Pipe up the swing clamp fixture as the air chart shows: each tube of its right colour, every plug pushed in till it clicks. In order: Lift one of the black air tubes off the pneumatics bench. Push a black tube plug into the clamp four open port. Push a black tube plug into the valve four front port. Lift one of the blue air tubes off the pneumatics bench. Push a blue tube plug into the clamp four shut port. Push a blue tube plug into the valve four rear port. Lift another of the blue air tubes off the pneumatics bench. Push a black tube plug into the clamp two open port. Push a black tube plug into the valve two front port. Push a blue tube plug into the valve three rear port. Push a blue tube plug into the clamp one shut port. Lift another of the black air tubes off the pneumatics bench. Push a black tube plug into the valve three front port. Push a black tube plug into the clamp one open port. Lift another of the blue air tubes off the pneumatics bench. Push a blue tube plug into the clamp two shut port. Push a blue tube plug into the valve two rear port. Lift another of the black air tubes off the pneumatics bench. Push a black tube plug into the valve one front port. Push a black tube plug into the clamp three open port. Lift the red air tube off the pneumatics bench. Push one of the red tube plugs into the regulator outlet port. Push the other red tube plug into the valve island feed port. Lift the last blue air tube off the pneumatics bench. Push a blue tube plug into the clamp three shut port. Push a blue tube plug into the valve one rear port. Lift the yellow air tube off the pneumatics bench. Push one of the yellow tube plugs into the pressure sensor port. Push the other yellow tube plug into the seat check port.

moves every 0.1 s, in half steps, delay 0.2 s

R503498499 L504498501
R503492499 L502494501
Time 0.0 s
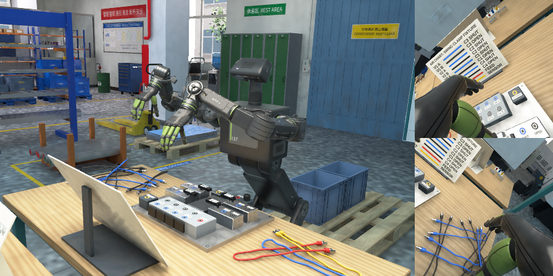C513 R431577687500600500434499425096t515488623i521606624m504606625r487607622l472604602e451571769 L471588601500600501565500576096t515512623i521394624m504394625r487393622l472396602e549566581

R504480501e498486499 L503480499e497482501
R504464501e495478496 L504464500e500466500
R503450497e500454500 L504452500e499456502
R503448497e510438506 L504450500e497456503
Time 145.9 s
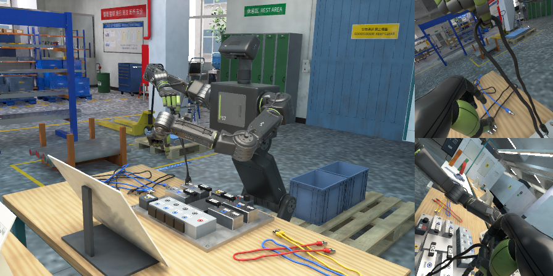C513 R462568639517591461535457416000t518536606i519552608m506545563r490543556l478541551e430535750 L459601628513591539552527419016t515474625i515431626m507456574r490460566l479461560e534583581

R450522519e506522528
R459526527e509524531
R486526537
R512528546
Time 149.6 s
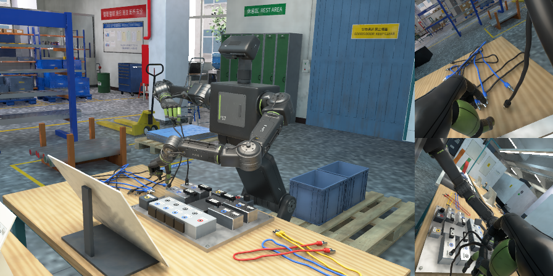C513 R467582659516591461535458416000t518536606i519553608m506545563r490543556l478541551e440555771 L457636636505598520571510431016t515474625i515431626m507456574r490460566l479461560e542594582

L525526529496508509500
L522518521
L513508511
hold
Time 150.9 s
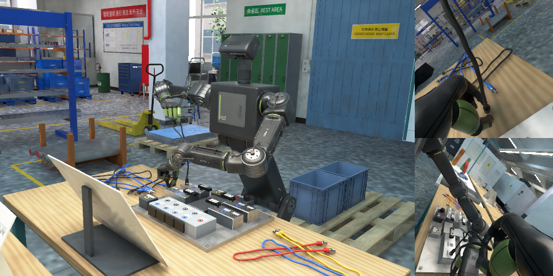C513 R467582659516591461535458416000t518536606i519553608m506545563r490543556l478541551e440555771 L463643643496599515564514425006t515468625i515438626m507456574r490460566l479461560e546599583

Lt500499499i500502499
Lt501490497i502511496m500500498r500500498l500500499
Lt502480492i503520491m500500497r500500497l501500497
Lt503474490i505525489m500500497
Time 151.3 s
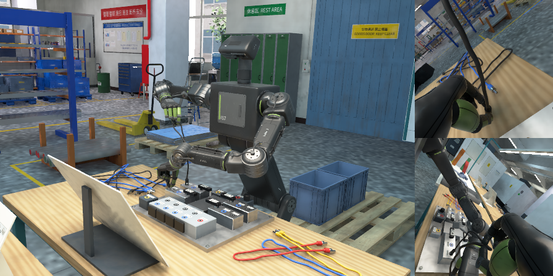C513 R467582659516591461535458416000t518536606i519553608m506545563r490543556l478541551e440555771 L462643643496599515564514425004t515467625i516440626m507456574r490460566l479461560e546599583

Lm500500497r500500497l501499497
Lm500500497r500500497
Lt502479491i504520491m500500497r500500497l500500498
Lt502487495i502512495m500500497r500500497l500500498
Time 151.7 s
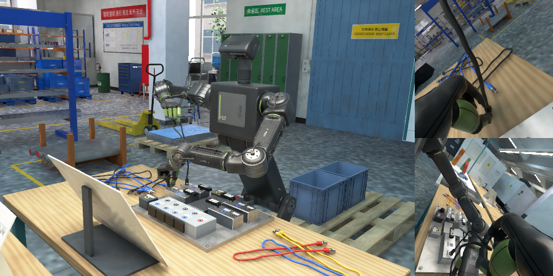C513 R467582659516591461535458416000t518536606i519553608m506545563r490543556l478541551e440555771 L462643643496599515564514425000t515465624i516443625m507456570r490460562l479460556e546599583

Lt502490497i501510497m500500497l500500498
Lm500500497r500499497l500499498
Lt502491497i501509497r500500498
Lt501495499i501504499m499500500r500500499
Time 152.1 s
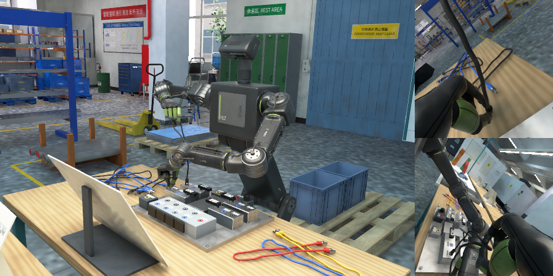C513 R467582659516591461535458416000t518536606i519553608m506545563r490543556l478541551e440555771 L462643643496599515564514425001t514465624i516442625m507456566r490460559l479460554e546599583

Lt500500499i501500500m500500502r500500502l500501501
Lt500502500i500497500r500500502
Lt500504500i500496500
Lt500507500i499492499m500500502r500500502l500500502
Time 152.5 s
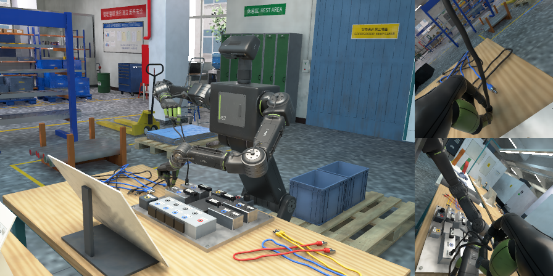C513 R467582659516591461535458416000t518536606i519553608m506545563r490543556l478541551e440555771 L462643643496599515564514425003t514467624i516441626m506456567r491459559l479460553e546599583

Lm500501504r500500503l500500504
Li499495500m500501505r499500504
Ll501501503
Lr500500502l500500502
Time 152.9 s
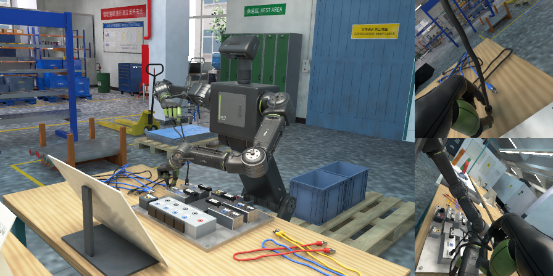C513 R467582659516591461535458416000t518536606i519553608m506545563r490543556l478541551e440555771 L462643643496599515564514425013t514473624i516433625m507456570r491460562l478460556e546599583

Lm499500502r500500502
Lt501500501l500500501
hold
Lr500500501
L506498500
L511498500t500497500i500502500
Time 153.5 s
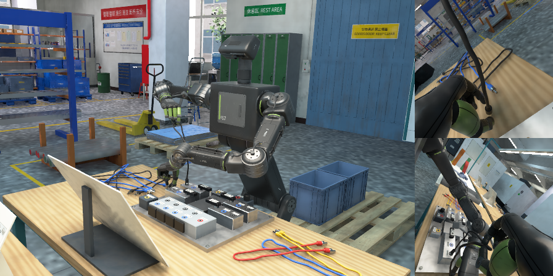C513 R467582659516591461535458416000t518536606i519553608m506545563r490543556l478541551e440555771 L462643643496599515564514425015t515474625i515432625m506457574r490460566l478461559e546599583

L511498500t500494500i500505500
Lt500494500
Lt500494500i500505500
Lt500495500i500505500
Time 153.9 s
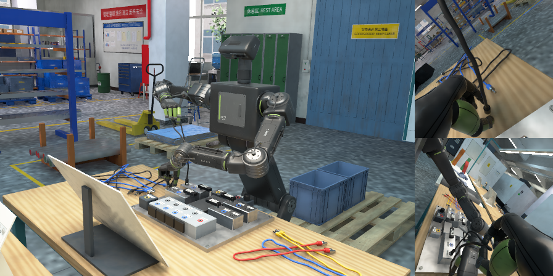C513 R467582659516591461535458416000t518536606i519553608m506545563r490543556l478541551e440555771 L464643643496599515564514425009t515470625i515435626m506457574r490460566l478461559e547599582

Lt500495500i500505500
Lt500498499i500503499
Lt501489496i502511496m500500499r500500499l501500499
Lt502480492i504519492m500500497r500500497l501500497
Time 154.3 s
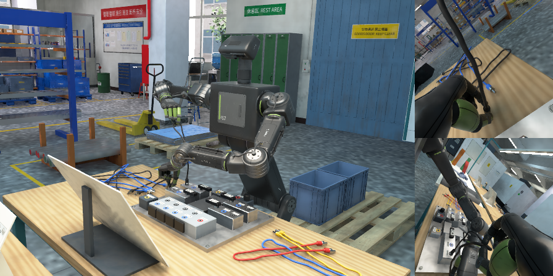C513 R467582659516591461535458416000t518536606i519553608m506545563r490543556l478541551e440555771 L464643643496599515564514425003t515465625i515439626m506457574r490460566l478461559e547599582

Lt502474489i504524490
Lm500500497r500500497l501500497
Lt503476490m500500497r500500497l501500497
Lt507477490i499523489m501500497
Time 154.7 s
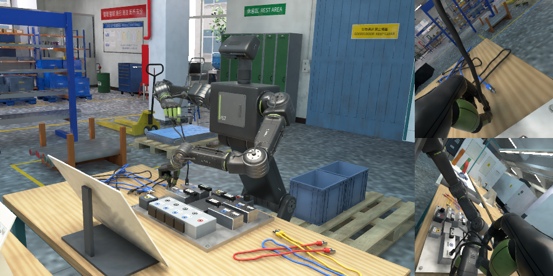C513 R467582659516591461535458416000t518536606i519553608m506545563r490543556l478541551e440555771 L464643643496599515564514425000t514463624i520440625m506457571r490460563l479461557e547599582

Lt510478491i498523489m501500497r500500497l500500498
hold
Lt510476490i503523490m500500497r500499497l500499498
hold
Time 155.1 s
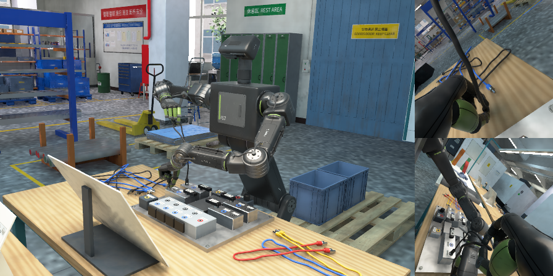C513 R467582659516591461535458416000t518536606i519553608m506545563r490543556l478541551e440555771 L464643643496599515564514425000t513463624i517441625m507457567r490460560l479461554e547599582

Lm500500497r500499498
Li497524489m500499498r500499498l500499499
R505498498
R514488480 L503482499t509477490i498524488m500499499r499499499l500499499
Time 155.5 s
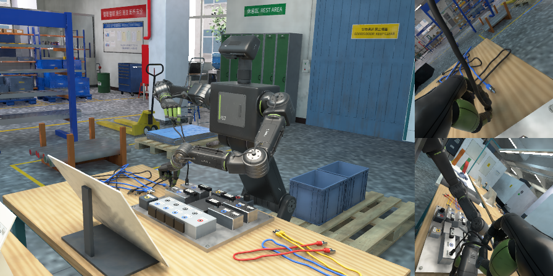C513 R467582659516591461535458416000t518536606i519553608m506545563r490543556l478541551e440555771 L464643643496599515564514425000t515462624i525441625m507457564r490459557l479460552e547599582

R528472455 L503462499i503523490r499498499l500499499
R545462434 L508444486501492496500e502470479
R559462426e463392402 L517436468505482493500t501476490
R567466432e482390397 L526440450505476491500i496525488
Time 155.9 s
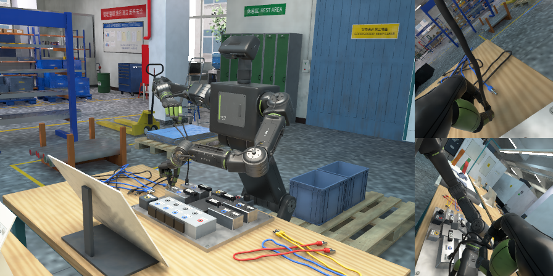C513 R472577651516591461535458416000t518536606i519553608m506545563r490543556l478541551e433541760 L464637642497599515566514426000t520464624i525441626m507455563r490457556l478458551e547596580

R569470443e499400403 L535450438506472490500t505476490i494525487
R558478460e502436423 L538460429506470490500t509477490
R542484475e499472448 L540470425508472490500i502523490
R517488483e497490469 L538474425508472490500
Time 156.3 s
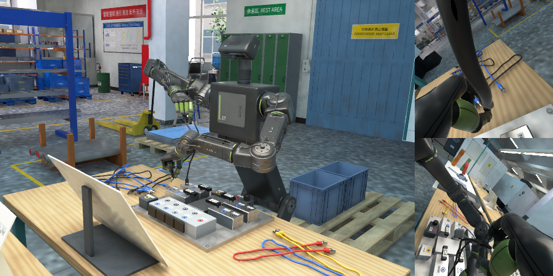C513 R484572638516591461535458416000t518536606i519553608m506545563r490543556l478541551e431521740 L470627631500598519579512440001t516464624i517441625m507455563r490457556l478458551e557590573

R498492484e498494482 L538474425508472490500
R487496478500500500500e500494483 L539474423508472490500t502475489i496525488
R484498470e500490477 L539474421509472493500t505475489i495526487
R487498463 L541474422509472493500i497525487
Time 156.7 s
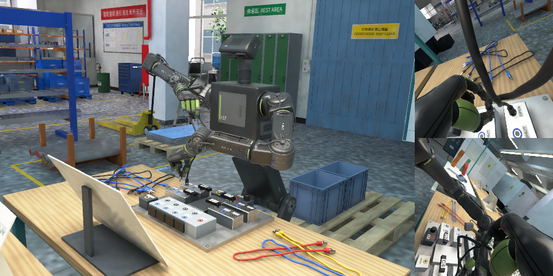C513 R486570633516591461535458416000t518536606i519553608m506545563r490543556l478541551e431518735 L479621612502597526592508461000t518463624i524441626m507455563r490457556l478458551e572585568

R491498456 L541474422509472493500i503522490
R497502454 L540476423511472494500
R502502451 L539476423511472494500t499476489i504520491
R502504451 L529480421511472494500
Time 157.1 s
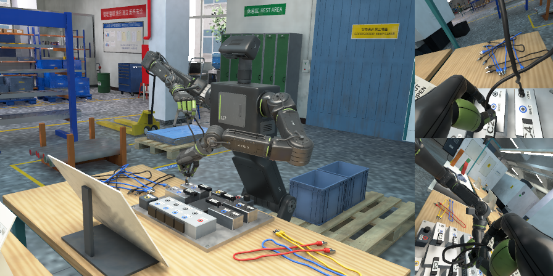C513 R484570624516591461535458416000t518536606i519552608m506545563r490543556l478541551e431516726 L487615595500594533598506482000t524464624i517441625m507455563r490457556l478458551e586580567

R500506451 L513484417510472495500t497476490i501523490
R495508453 L483498427512472496500t499477491i498526488
R488510454 L454512441512472496500
R481510460 L433522461510474497500t504477490i505523490e446510496
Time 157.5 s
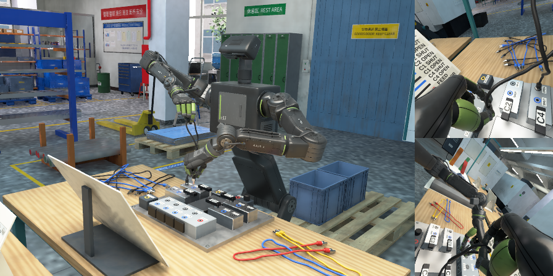C513 R484571614516591462535458416000t518536606i519552608m506545563r490543556l478541551e431516714 L491612580497592540600503501000t519462624i518439625m507455563r490457556l478458551e590578567

R479508466e501506470 L428524476509474499500
R478508474e491520479 L434522487506480500500t501477490
R478508481e489524485 L446520494504486500500
R483504489 L465510497t498478490i504523490
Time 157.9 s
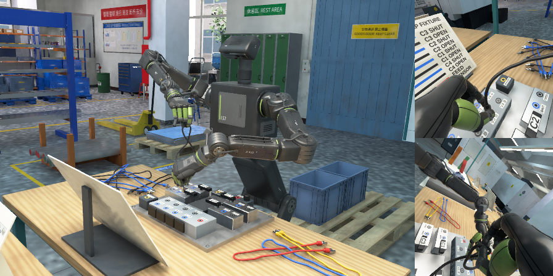C513 R480574604516591461535458416000t518536606i519552608m506545563r490543556l478541551e431517707 L476617571490588547598500521000t522463624i516440625m507455563r490457556l478458551e579581566

L487502501
hold
Li498525488
L501498503499498502500t506478491i496526488
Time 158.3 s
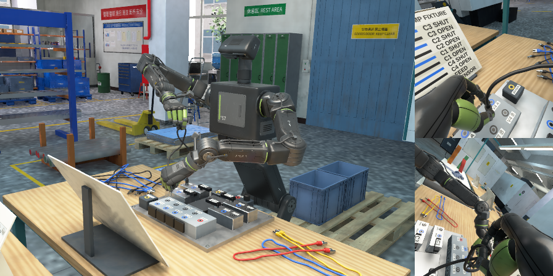C513 R477575602516591461535458416000t518536606i519552608m506545563r490543556l478541551e430519707 L470619570488587548597500525000t517463624i524440625m507455563r490457556l478458551e575582567

hold
Lt509477490i504523490
R499500504 Lt504476490
hold
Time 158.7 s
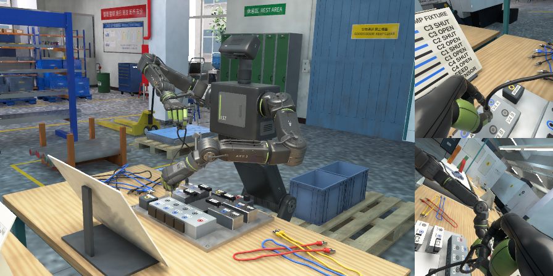C513 R477575602516591461535458416000t518536606i519552608m506545563r490543556l478541551e430519707 L470620570487587548597500526001t518464624i516441625m507455563r490457556l478458551e575582567

hold
hold
Lt500476490
hold
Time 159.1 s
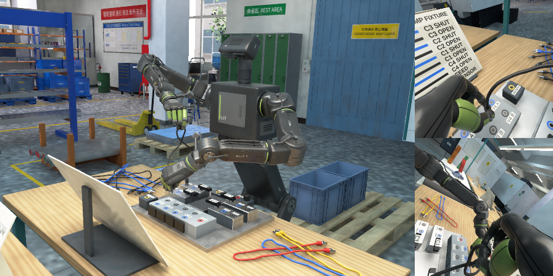C513 R477575602516591461535458416000t518536606i519552608m506545563r490543556l478541551e430519707 L470619570487587548597500526001t520464624i516441625m507455563r490457556l478458551e575582567

hold
hold
Lt499476490
hold
hold
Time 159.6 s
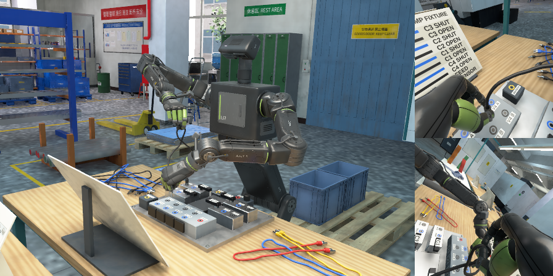C513 R477575602516591461535458416000t518536606i519552608m506545563r490543556l478541551e430519707 L470620570487587548597500526001t520464624i516441625m507455563r490457556l478458551e575582567

hold
hold
R498496510 L496500522500500506500
R495496518 L490506543501502515500
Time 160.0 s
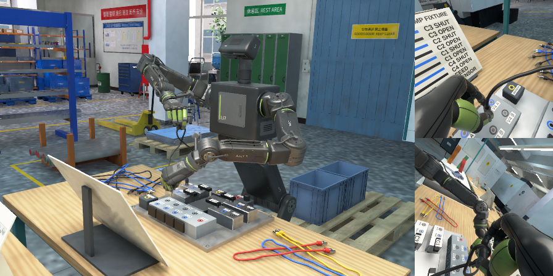C513 R477575602516591461535458416000t518536606i519552608m506545563r490543556l478541551e430519707 L470620570487587548597500526001t517463624i516440625m507455563r490457556l478458551e575582567

R493496517 L489514551501502520500
R494498510 L491518546501500520500
R494500500 L495524530501498513500
R494504493 L497526514501500509500
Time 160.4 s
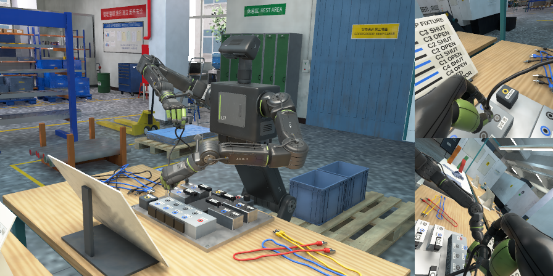C513 R475574605516591461535458416000t518536606i519552608m506545563r490543556l478541551e429521710 L468622579478585548596511525001t517463624i516440625m507455563r490457556l478458551e578587569

R495506490 L500522504
R496504488 L501514503
R497504490 L501512503i504524489
R498504493 L501514503
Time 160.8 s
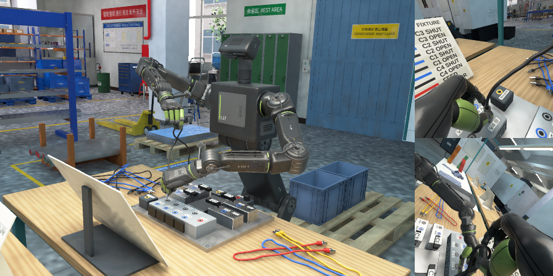C513 R474575602516591461535458416000t518536606i519552608m506545563r490543556l478541551e428524708 L467627581473583549595516525001t517463624i516440625m507455563r490457556l478458551e579590570

hold
R500500500 L503508503t500477491
hold
hold
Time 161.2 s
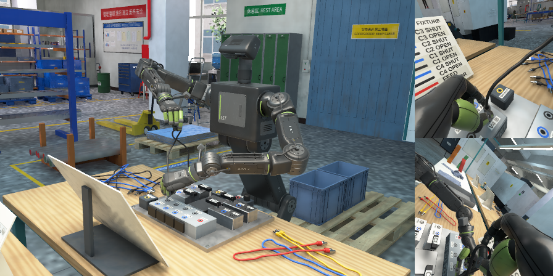C513 R473576601516591461535458416000t518536606i519552608m506545563r490543556l478541551e427525707 L467628581473583549595517525001t518464624i516441625m507455563r490457556l478458551e579591571

R503494510 L501496503
R507490520 L501480503
R512484535 L503462499
R516482541 L505450493
